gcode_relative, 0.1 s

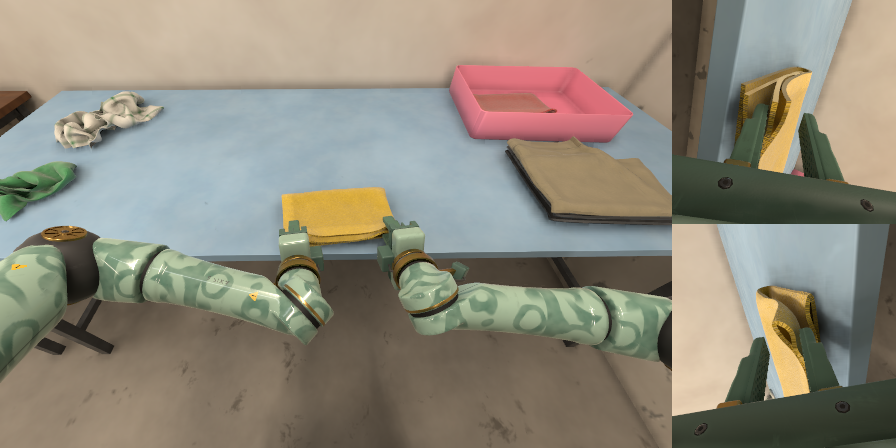R 534 -108 44, 92 12 -38, -37 -7 -93, 30. L 525 82 42, 92 16 -37, 37 5 93, 30. Base. Head 0 50. Camera 178 0 487, 64 0 -77, 0 -100 0

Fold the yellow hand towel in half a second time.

T1 G91 G1 X-5.6 Y-1.1 Z-0.3 A0.0 B0.5 C0.1 S27.0
T2 G91 G1 X-4.8 Y-0.6 Z-0.3 A0.0 B0.5 C-0.1 S27.1
